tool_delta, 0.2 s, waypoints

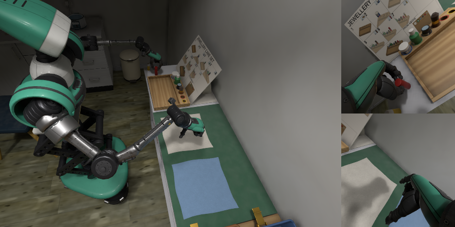R 142 730 499, 1 100 -1, 95 0 33, 72, tips 15 -12 123, 15 105 124, 6 44 75, -10 40 66, -22 39 60. L -68 800 1121, 0 100 0, -99 0 -14, 17, tips 15 -29 124, 24 -61 125, 6 -62 125, -10 -41 64, -21 -39 58. Base. Camera 863, 4 76 65, 100 -5 0

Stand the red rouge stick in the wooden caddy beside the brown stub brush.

R500500500500500500499t500500500i500500501m500500500r500500500l500500500 L501500439500500500485t501487497i498507498m500506498r500500496l501499497 B500500500
